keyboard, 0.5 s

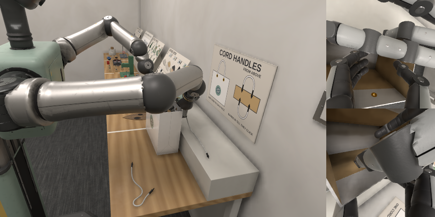R 97 449 902, -18 74 65, -25 -67 70, 0, tips 0 -10 130, 23 93 137, 0 7 132, -23 92 138. L 44 449 885, 49 86 -16, 41 -39 -82, 57, tips 0 38 145, 23 -35 147, 0 -36 147, -23 -36 147. Base. Camera 659, 2 45 89, 100 -4 0

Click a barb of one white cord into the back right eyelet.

R> d3 w1 thumb 0 2 -1 index 0 -1 1 middle 0 -3 -3 ring 0 -2 1 L> a11 f2 s1 i4 e8 l1
